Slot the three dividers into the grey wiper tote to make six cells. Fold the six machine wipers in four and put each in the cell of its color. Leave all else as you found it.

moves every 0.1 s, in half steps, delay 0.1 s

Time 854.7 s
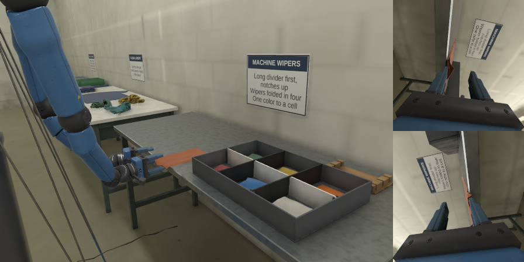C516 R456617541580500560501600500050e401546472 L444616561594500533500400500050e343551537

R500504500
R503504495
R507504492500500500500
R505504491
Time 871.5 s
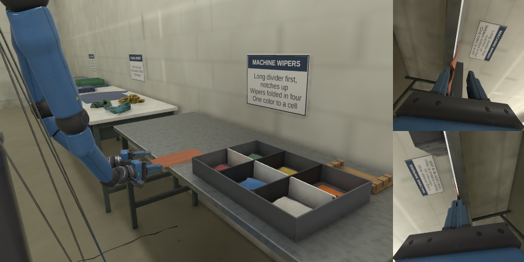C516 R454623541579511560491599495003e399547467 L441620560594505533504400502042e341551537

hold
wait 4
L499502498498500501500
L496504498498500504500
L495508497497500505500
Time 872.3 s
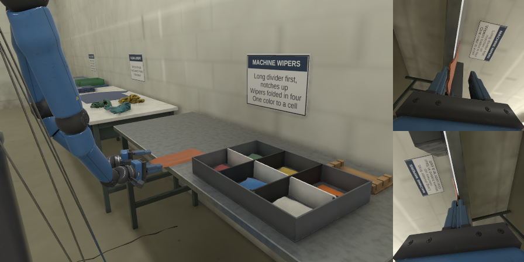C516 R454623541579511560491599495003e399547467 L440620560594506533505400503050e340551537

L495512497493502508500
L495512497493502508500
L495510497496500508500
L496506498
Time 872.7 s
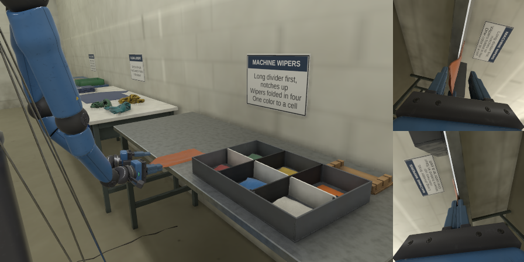C516 R454623541579511560491599495003e399547467 L439622559594511532510401507050e337551536

L499502498
hold
hold
hold
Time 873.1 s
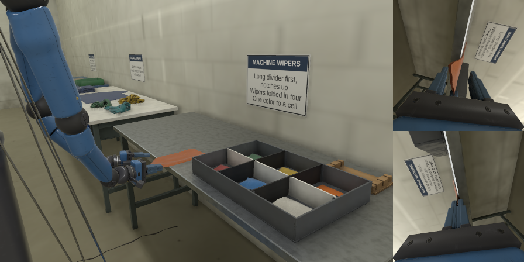C516 R454623541579511560491599495003e399547467 L439623559594514532512401507050e337551536

L500504500498500501500
L501508502497500505500
L503510503497500505500
L505510503497500505500
L509508505
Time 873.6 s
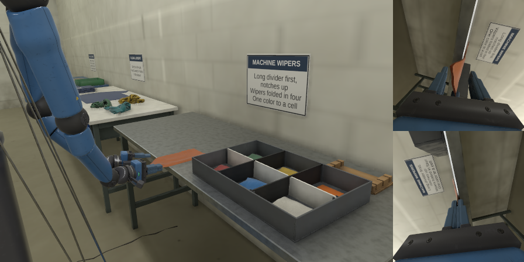C516 R454623541579511560491599495003e399547467 L439625559593517532515401509050e337551536

L513502510
L513502510
L513502507
L513498507
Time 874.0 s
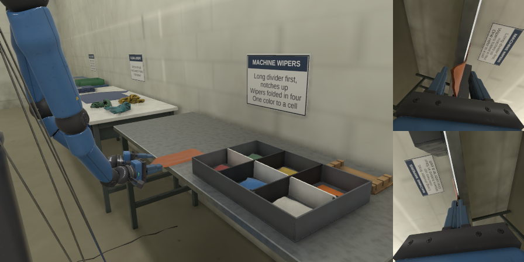C516 R454624541579511560491599495003e399547467 L442626561593518532516402510050e341551537

L511498507
L505492503500500497500
L500486500503500495500
L496484498503500495500
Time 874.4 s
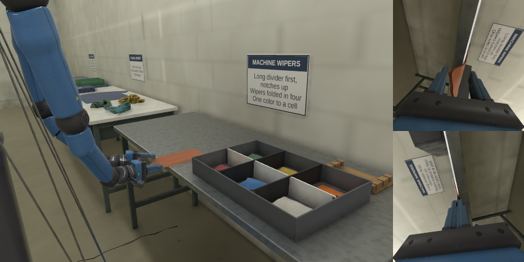C516 R454624541579511560491599495003e399547467 L444625562593517532515402509050e342551537

L495482497503500495500
L496484498503500495500
L496490498
hold
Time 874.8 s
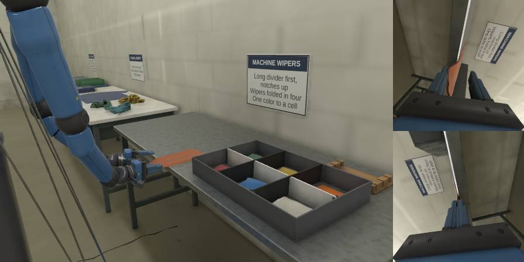C516 R454623541579511560491599495003e399547467 L443622562594513532511401507050e340551537

hold
L500498500502500499500
hold
hold
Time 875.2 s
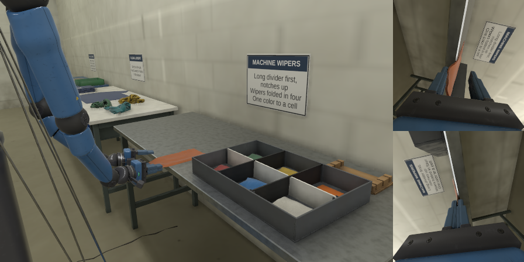C516 R454623541579511560491599495003e399547467 L443621562594512532510401506050e339551537

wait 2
L500500500500500500460
L502500499500500500460
L500500500500500500460
L500500500
L500500500500500500460
hold
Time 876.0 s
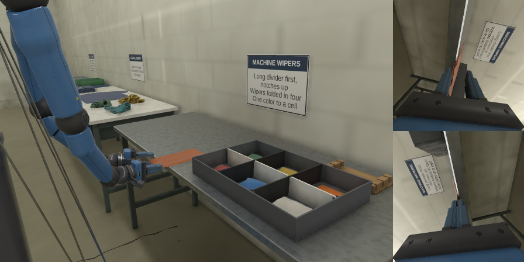C516 R454623541579511560491599495003e399547467 L443621562594512532510401506019e340551537

hold
hold
hold
L499504498
L496506498
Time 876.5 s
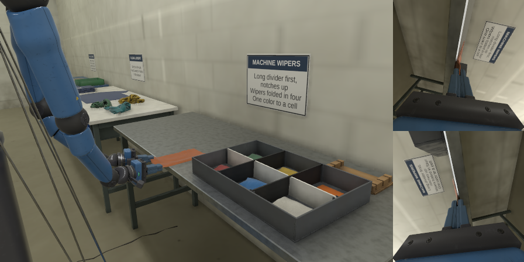C516 R454623541579511560491599495003e399547467 L443621562594512532510401506003e340551537

L496506498
L497506497
L497506497
L497506500
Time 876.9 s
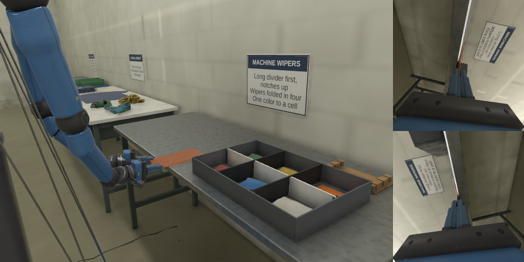C516 R454623541579511560491599495003e399547467 L442623561594512532510401506003e341551537

hold
hold
hold
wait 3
R500496500 L500496500498500501500
